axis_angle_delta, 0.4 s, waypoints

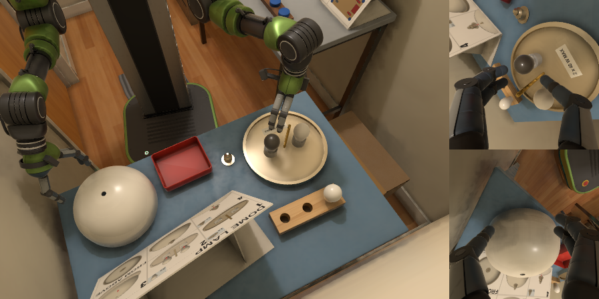R 521 -213 82, 13 20 -97, -86 51 -1, 99, tips 0 -59 146, 12 58 147, -12 58 147. L 496 370 128, 47 -33 -82, -67 47 -57, 53, tips 0 35 145, 12 -34 146, -12 -34 146. Base. Camera 933 168 868, -46 5 -89, 20 98 -5

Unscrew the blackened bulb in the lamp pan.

right position: 0.0 0.0 0.0; gripper: 9.9; thumb: 0.0 0.0 0.0; index: 0.0 0.0 0.0; middle: 0.0 0.0 0.0
left position: 2.7 -2.2 -5.0; gripper: 5.3; thumb: 0.0 0.0 0.0; index: 0.0 0.0 0.0; middle: 0.0 0.1 0.0
base: 0.0 0.0 0.0
